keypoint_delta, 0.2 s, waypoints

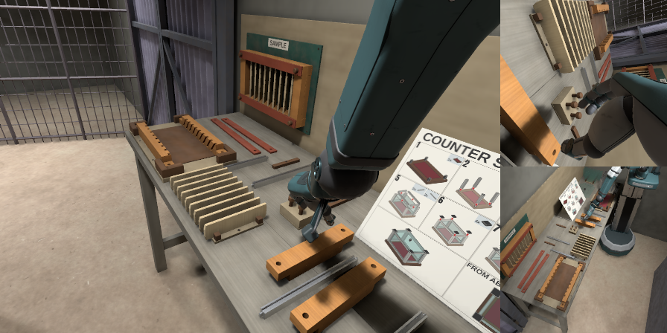R 150 367 472, 45 84 29, -55 0 83, 54, tips 15 12 124, 21 81 125, 4 81 125. Base. Camera 482, 2 49 87, 100 -3 0

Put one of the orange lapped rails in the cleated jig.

R502514497497500503502500496t500500500i500500500m500500500 B500500500
